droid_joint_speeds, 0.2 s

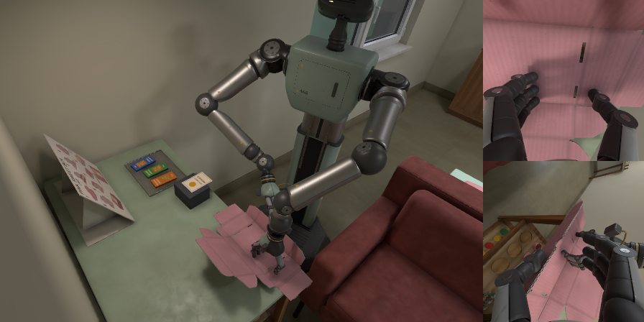R joints 53 35 -113 111 21 -39 59, 464 44 857, 59 58 -56, 41 38 83, 61, tips 0 -40 146, 23 39 147, 0 39 147, -23 39 147. L joints 82 10 -122 62 -53 5 38, 608 100 801, 6 -3 -100, 32 95 -1, 80, tips 0 50 145, 23 -48 146, 0 -48 147, -23 -48 147. Torso joints 813. Base. Camera 1218 288 1824, -66 -37 -65, -53 84 7

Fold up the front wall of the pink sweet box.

[-0.09, -0.04, 0.01, -0.02, 0.09, -0.07, -0.10, 0.52, 0.000, -0.006, -0.001, 0.000, 0.000, 0.000, 0.000, 0.000, 0.000, 0.000, 0.000, 0.000, -0.01, -0.01, 0.00, -0.02, 0.00, 0.00, 0.00, 0.37, 0.000, 0.000, 0.000, 0.000, 0.000, 0.000, 0.000, 0.000, 0.000, 0.000, 0.000, 0.000, 0.003, 0.000, 0.000, 0.00]
